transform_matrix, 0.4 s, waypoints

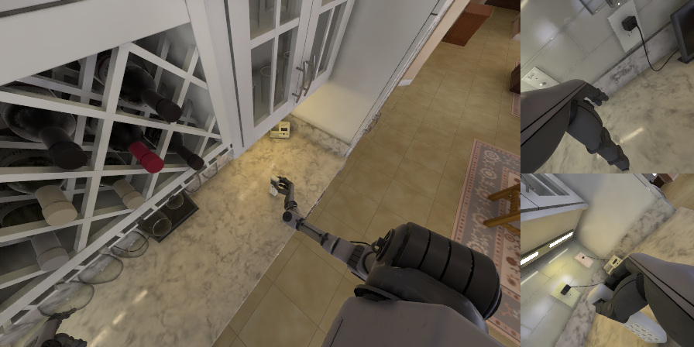R 443 -464 144, 100 0 0, 0 -100 0, 18, tips 16 26 125, 21 59 126, 5 59 125, -12 59 122, -30 57 110. L 592 425 173, 0 0 -100, -100 0 0, 96, tips 15 12 123, 26 -105 124, 5 -106 125, -16 -106 122, -40 -102 103. Base. Camera 205 -53 926, 35 -42 -84, -76 -65 0
right matrix: 0.001 -0.002 1.000 0.443 -0.005 -1.000 -0.002 -0.464 1.000 -0.005 -0.001 0.144; gripper: 0.018; thumb: 0.016 0.026 0.125; index: 0.021 0.059 0.126; middle: 0.005 0.059 0.125; ring: -0.012 0.059 0.122; little: -0.030 0.057 0.110
left matrix: 0.000 -1.000 0.000 0.592 -1.000 0.000 0.000 0.425 0.000 0.000 -1.000 0.173; gripper: 0.096; thumb: 0.015 0.012 0.123; index: 0.026 -0.105 0.124; middle: 0.005 -0.106 0.125; ring: -0.016 -0.106 0.122; little: -0.040 -0.102 0.103
base: 0.000 0.000 0.000

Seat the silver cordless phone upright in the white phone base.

right matrix: 0.000 0.000 1.000 0.444 -0.004 -1.000 0.000 -0.465 1.000 -0.004 0.000 0.182; gripper: 0.003; thumb: 0.018 0.059 0.113; index: 0.020 0.040 0.119; middle: 0.005 0.053 0.122; ring: -0.012 0.055 0.120; little: -0.030 0.055 0.109
left matrix: 0.000 -1.000 0.000 0.593 -1.000 0.000 0.000 0.425 0.000 0.000 -1.000 0.173
